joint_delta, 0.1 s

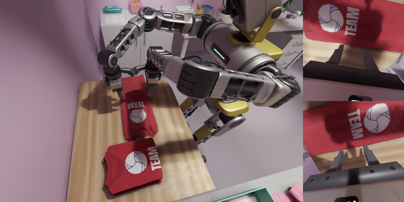R joints 97 16 -110 65 110 -83 -131, 520 -97 910, -14 0 -99, 6 100 -1, 55. L joints 105 -4 -110 92 -81 70 85, 379 -85 911, 11 2 -99, -14 -99 -3, 55. Torso joints 391. Base. Camera 533 403 1455, -21 -59 -78, -96 28 5

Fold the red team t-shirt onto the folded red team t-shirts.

R482498498496489514499500 L476502488492494479533500
